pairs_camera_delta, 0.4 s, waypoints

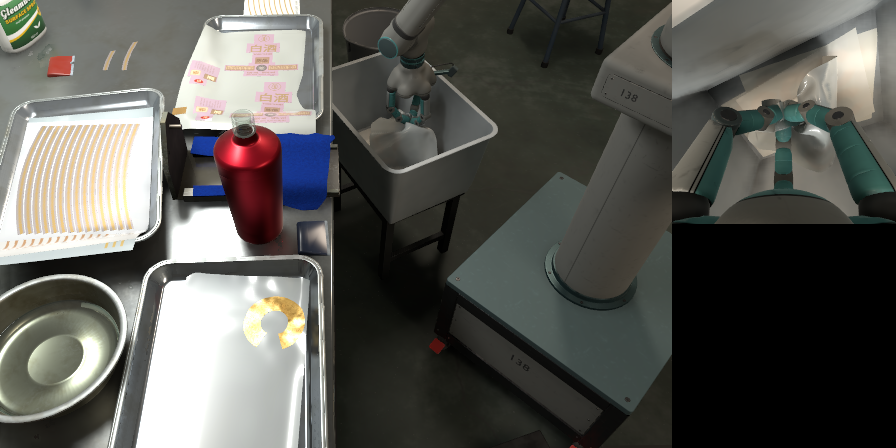R 201 -280 1578, 8 64 76, -43 71 -55, 2, tips 0 -11 175, 10 4 174, -10 5 174. Camera 1428, 0 -65 -76

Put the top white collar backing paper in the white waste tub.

position x=+0 y=+0 z=+0 grip=+63 thumb thumb_x=+0 thumb_y=-32 thumb_z=+4 index index_x=+28 index_y=+17 index_z=+5 middle middle_x=-29 middle_y=+17 middle_z=+6
